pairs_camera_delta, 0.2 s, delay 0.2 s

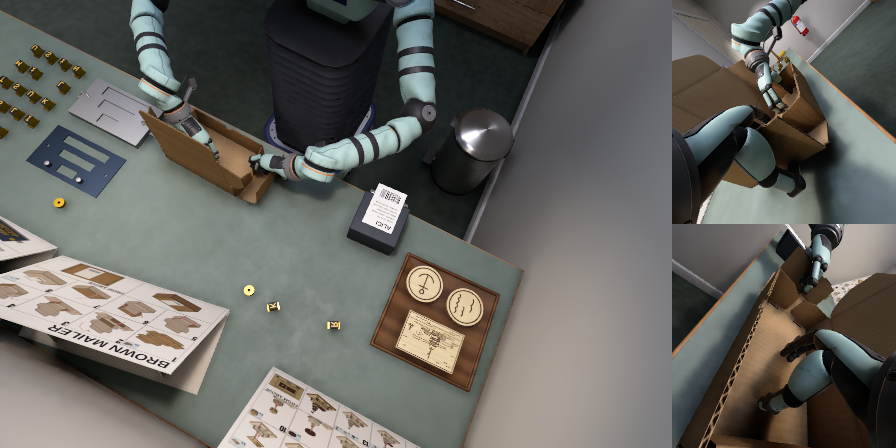R -343 -197 1121, -7 35 93, 67 71 -22, 62, tips 11 0 104, 18 75 105, 4 76 105. L -176 -130 1085, -31 27 91, 91 35 21, 30, tips 13 -11 91, 13 -70 92, 5 -37 62. Base. Camera 1022, 8 -35 -93

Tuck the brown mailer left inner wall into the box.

R: position x=-3 y=+5 z=+15 rotation rx=+0.3 ry=+0.0 rz=+0.1 grip=-15 thumb thumb_x=+1 thumb_y=+6 thumb_z=+0 index index_x=+0 index_y=-1 index_z=+0 middle middle_x=+0 middle_y=-1 middle_z=+0 | L: position x=+19 y=+10 z=-6 rotation rx=+3.3 ry=-10.7 rz=+4.3 grip=+1 thumb thumb_x=+0 thumb_y=+0 thumb_z=+1 index index_x=+0 index_y=+1 index_z=+0 middle middle_x=+1 middle_y=+0 middle_z=+0 | base forward=+0 left=+0 turn_left=+0.0
